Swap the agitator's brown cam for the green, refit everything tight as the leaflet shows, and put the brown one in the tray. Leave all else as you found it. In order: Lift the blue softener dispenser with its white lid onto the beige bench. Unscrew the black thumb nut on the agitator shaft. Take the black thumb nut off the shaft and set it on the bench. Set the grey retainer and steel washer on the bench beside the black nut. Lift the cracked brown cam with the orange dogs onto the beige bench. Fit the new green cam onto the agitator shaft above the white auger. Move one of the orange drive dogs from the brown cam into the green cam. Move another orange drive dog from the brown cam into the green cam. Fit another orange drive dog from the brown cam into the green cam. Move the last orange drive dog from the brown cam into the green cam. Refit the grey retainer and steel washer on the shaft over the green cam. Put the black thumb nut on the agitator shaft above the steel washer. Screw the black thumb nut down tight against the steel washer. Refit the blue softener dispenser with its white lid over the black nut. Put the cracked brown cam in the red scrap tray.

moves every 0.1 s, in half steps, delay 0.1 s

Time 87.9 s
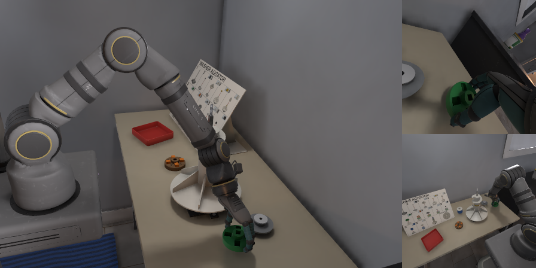C528 R532647399500600500556500417069t512499605i518580606m503581605e464543420

R482388545500484500500
R482382550500482500500
R482380551500480500500
R482380551499480502500
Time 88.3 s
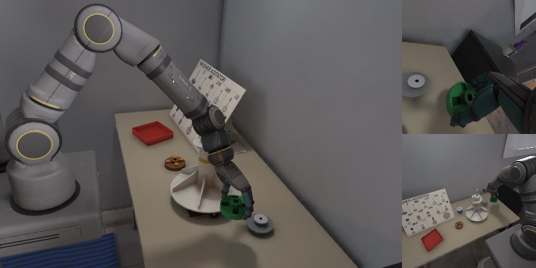C528 R529628407501600500563500422069t512499605i518580606m503581605e453531417

R482380551499480502500
R482380551501480502500
R482378551500480500500
R482378551500482500500
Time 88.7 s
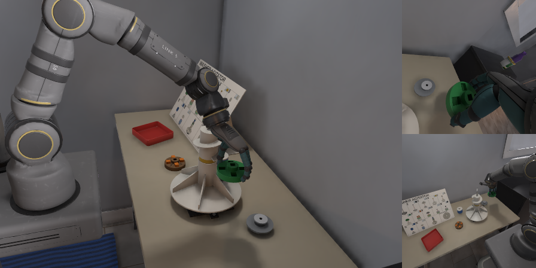C528 R526608416500600500572500430069t512499605i518580606m503581605e440524412

R481380554500482500500
R479386561501482502500
R476394570501480502500
R472410586500480500500
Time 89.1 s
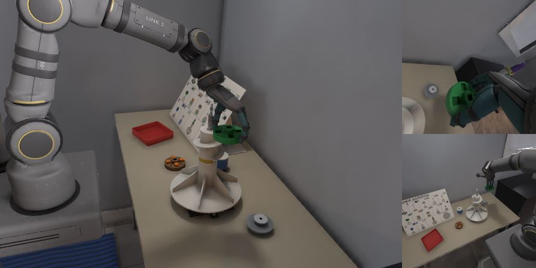C528 R522588426500600500579500439069t512499605i518580606m503581605e431521408

R465430599500480500500
R463450605500482500500
R465466599500484500500
R474488579500488500500
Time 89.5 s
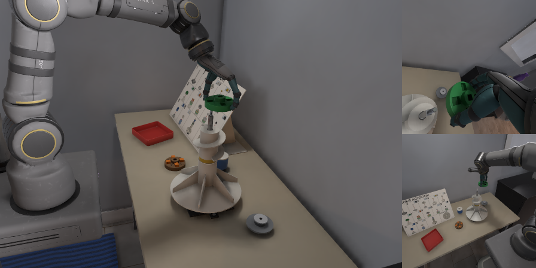C528 R516576442500600500586500448069t512499605i518580606m503581605e428520408

R483512553
R490524530
hold
R499508504t502516501i499489501
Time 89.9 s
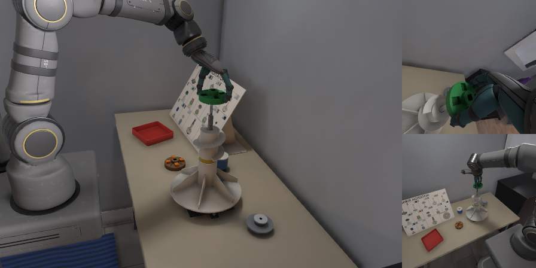C528 R513577451501600500588499452069t512499605i518580606m503581605e429521411

hold
hold
hold
hold
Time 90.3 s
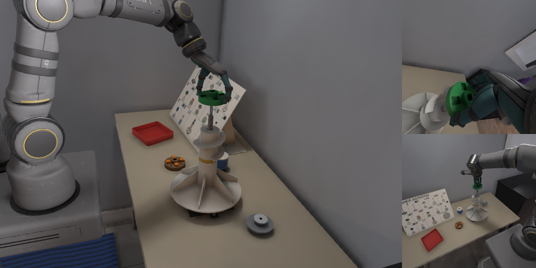C528 R513578452500600500588500452069t513499605i518580606m503581605e429521411

hold
hold
Rt499516501m501494500
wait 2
R501506498501500502500
R499512498501498502500
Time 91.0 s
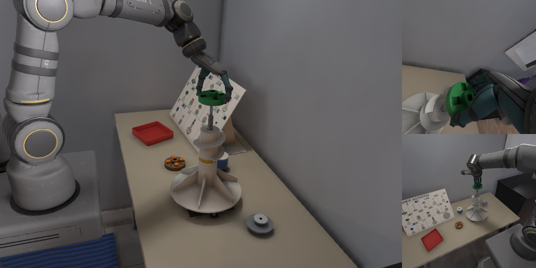C528 R513578452500600500588500452069t512499605i518580606m503581605e429521411

R499522498
R499528498
R502534499
R502536499
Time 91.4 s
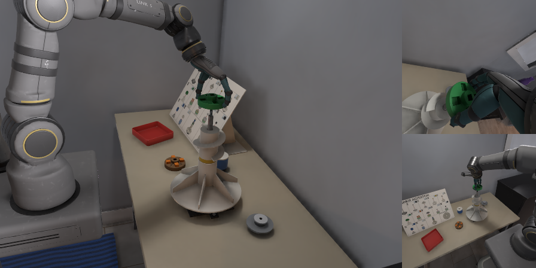C528 R513581452500600500588500453069t512498605i518580606m503581605e430521411

R502536499
R501534498
R499528498
R501520498
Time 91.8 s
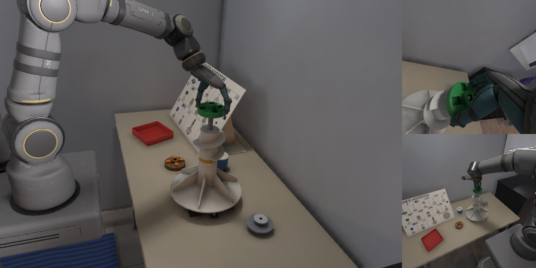C528 R513587452500600500588500453069t512498605i518580606m503581605e431521412

R500514500
R502510499
R502506499
hold
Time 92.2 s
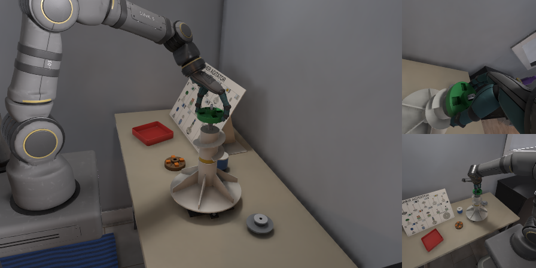C528 R513590452500600500588500453069t512498605i518580606m504581605e431521413

hold
hold
R499510498
R499522498
R499530498
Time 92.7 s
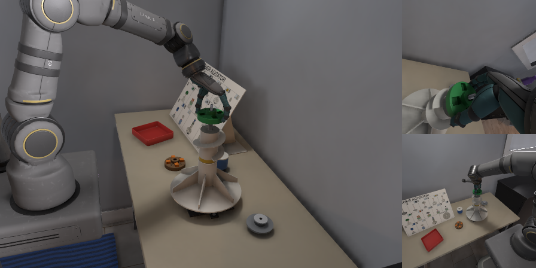C528 R513591452500600500588500453069t512498605i518580606m504581605e431521413

R502532499
R502532499
R502532499
R501524498
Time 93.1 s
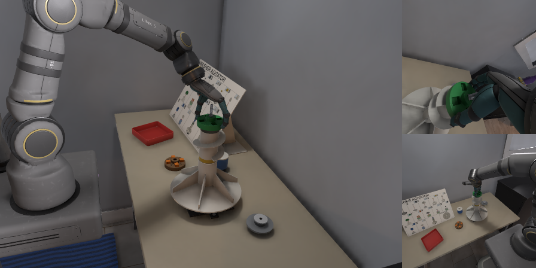C528 R513597452500600500588500453069t512498605i518580606m504581605e433522414

R501514498t501512501i500492501m500496500
Rt500504500i500497500m500498500
Rt500499500i500501500m500501500
R500500500t500499500m500502500
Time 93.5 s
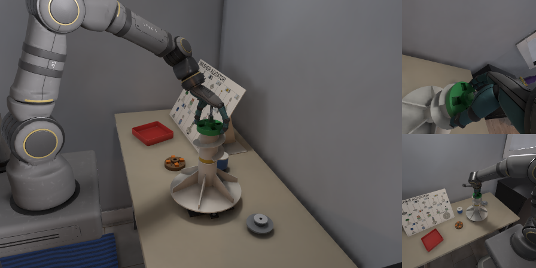C528 R513600452500600500588500453071t512497604i518581605m503581605e433522415

Rt500499500i500502500m500502500
Rt500499500i500502500m500503500
R502496499t500495499i500505499m500506500
R501480498t500494499i500506499m500506500
R501460498
R501438498m500502500
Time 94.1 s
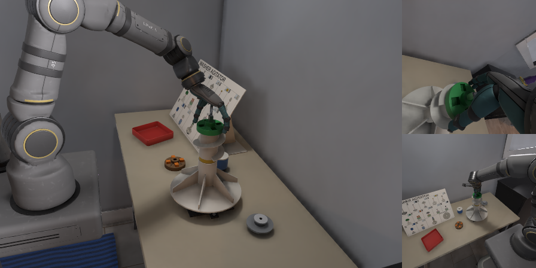C528 R513598452500600500588500453080t512491604i518588604m503588605e433522414

R502428499
R500430500
R500440500
R499462498
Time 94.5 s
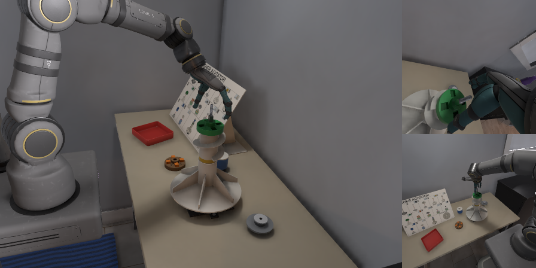C528 R513587452500600500588500453080t512490603i518589604m503589605e431521412

hold
R501494498
hold
hold
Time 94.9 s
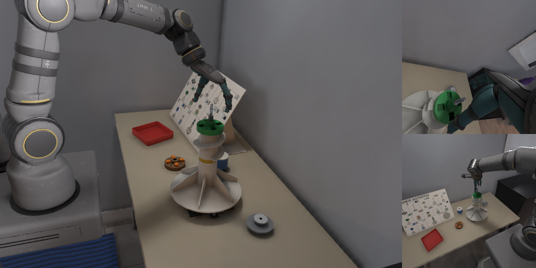C528 R513583452500600500588500453080t512490603i518589604m503589605e430521411

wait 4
R500482500
R499466504
R495466516500502500500
R489482531500504500500t500502501i499498501m500498500
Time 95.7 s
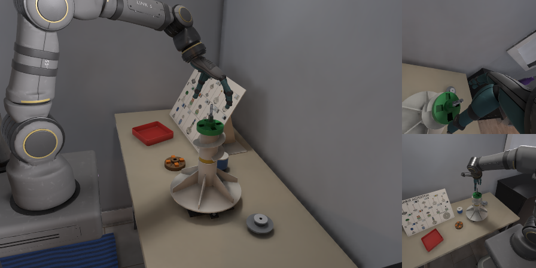C528 R512580452500600500588500453080t512490603i518589604m503589605e430521411

R481510548500512500500t500508501i499492501m500492500
R475532562500518500500t500512501i500489501m500489500
R471550570500522500500t500511501i500488500m500489500
R470554572500522500500t501509501i500489500m500488500
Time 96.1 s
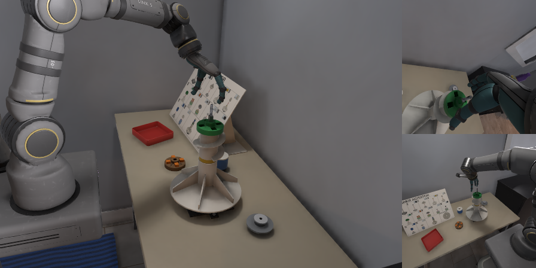C528 R509582461500600500584500446070t512497604i518579606m503580605e432522415

R470556572500522500500t500505499i500489500m500488500
R470556572500524500500t500503498i500488500m500488500
R471560570500524500500t500506499i500489500m500488500
R472562567500524500500t500509500m500489500
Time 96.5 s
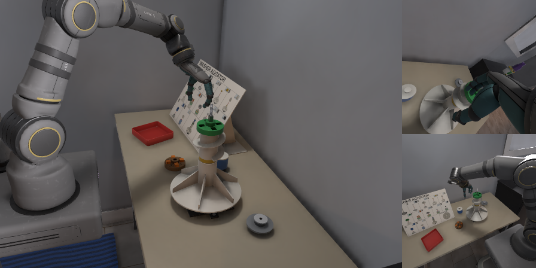C528 R504591473500600500576500435047t513506605i518565606m503566606e437526424

R474566565500524500500t500511500i500494500m500494500
R475570562500524500500t500511500i500496500m500496500
R477574555502522499500t500501500
R478578551502522499500t500505499i500494499m500497499
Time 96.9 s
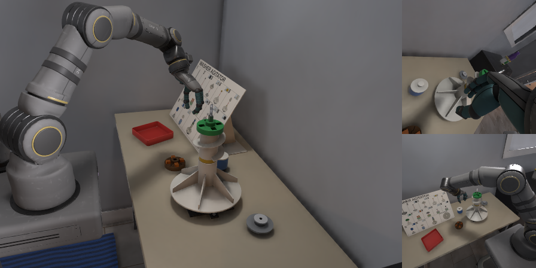C528 R499603485500600499566499425027t513518605i518558606m503557606e441534435

R482582543502524499500t500504500i500499500m500500499
R483586539500524500500t500506499i500498499m500499499
R487590531500524500500t501510498i500496498m500498499
R489592526501522502500t500501500i500502500m500501500
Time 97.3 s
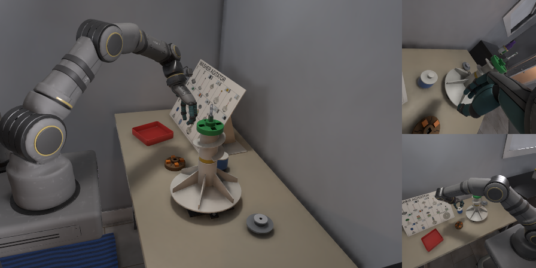C528 R496617492500600500555499416020t513522604i518554605m503556605e444544445

R492592521502522499500m500502501
R491594519502524499500m500502501
R493594517502524499500
R493594517500524500500
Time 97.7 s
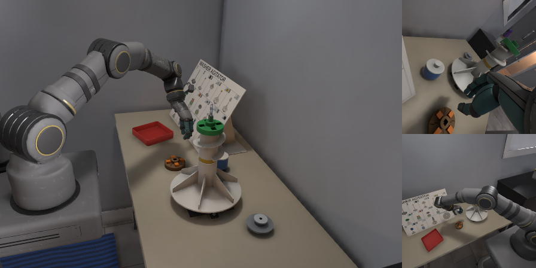C528 R494633496500600500543500410021t513523604i518556605m503557605e446557453

R496588514500520500500
R495580512500516500500
R496570507
R497560505
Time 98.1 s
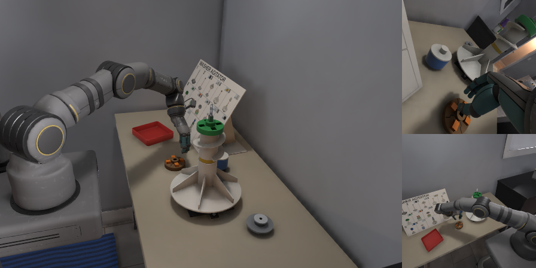C528 R493647499500600499533499406022t513522604i518557605m503557605e448572457

R499538502
R500518500
hold
hold
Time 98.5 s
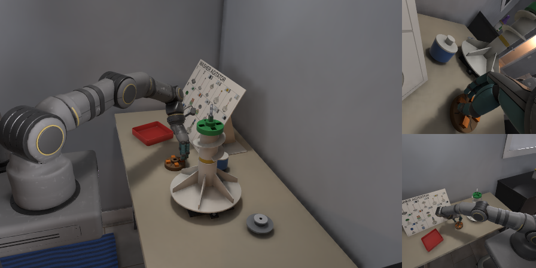C528 R492655499500600499531499405022t513522604i518557605m503557605e448580458

hold
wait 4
R499512498
R499522496t500503500i500498500m500497500
R499524496502500501500t500505500i500496500m500495500
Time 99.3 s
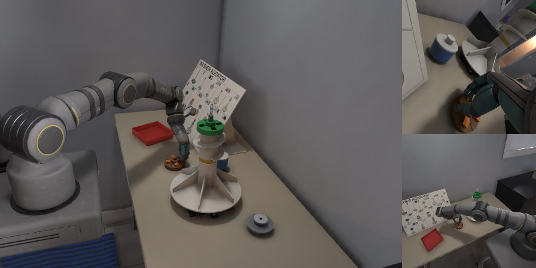C528 R492655499500600500531500405022t513522604i518557605m503557605e448580458

Ri500496500m500495500
Rt500504500i500496500m500495500
Rt500504500i500496500m500495500
Rt500504500i500496500m500495500
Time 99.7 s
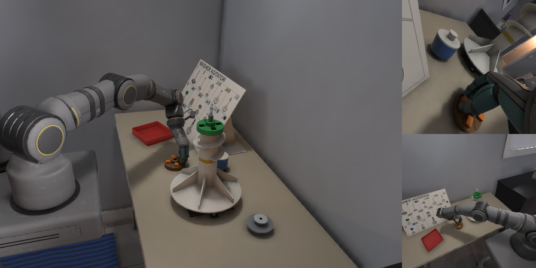C528 R492658499500600501531501405012t513527605i518552605m503551605e448581458

Rt500501500i500495500m500500499
Rt500503499i500499499m500499499
Rt501508497i500497498m500497498
Rt501513496i500494498m500495499
